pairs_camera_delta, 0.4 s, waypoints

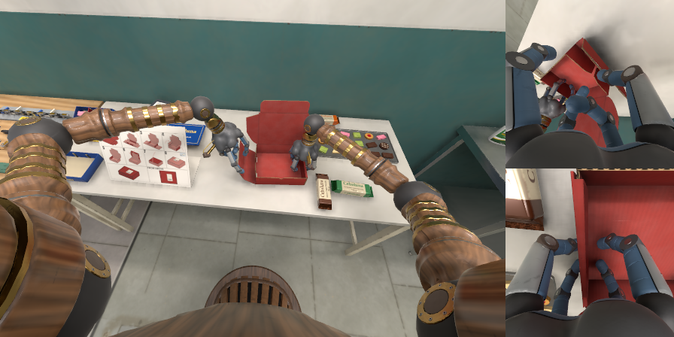R 250 -19 1002, 1 57 82, -69 -59 41, 45, tips 0 -32 179, 33 -1 179, -1 33 179, -32 0 179. L -54 -66 866, 42 49 76, -90 28 33, 28, tips 0 33 180, 89 0 179, 0 -15 179, 26 0 113. Base. Head 5 55. Camera 1683, 0 -57 -82

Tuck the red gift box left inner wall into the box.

R: position x=+0 y=+12 z=+12 rotation rx=-0.4 ry=+1.2 rz=-1.0 grip=+8 thumb thumb_x=+0 thumb_y=+0 thumb_z=+0 index index_x=+16 index_y=-3 index_z=+6 middle middle_x=+2 middle_y=+8 middle_z=+3 ring ring_x=+0 ring_y=+0 ring_z=-1 | L: position x=-31 y=+12 z=+3 rotation rx=+0.4 ry=-3.7 rz=-1.0 grip=-1 thumb thumb_x=+0 thumb_y=+0 thumb_z=+0 index index_x=+0 index_y=+0 index_z=+0 middle middle_x=+0 middle_y=+0 middle_z=+0 ring ring_x=+0 ring_y=+0 ring_z=+0 | base forward=+0 left=+0 turn_left=+0.0 | head pan=-0.1 tilt=+0.0
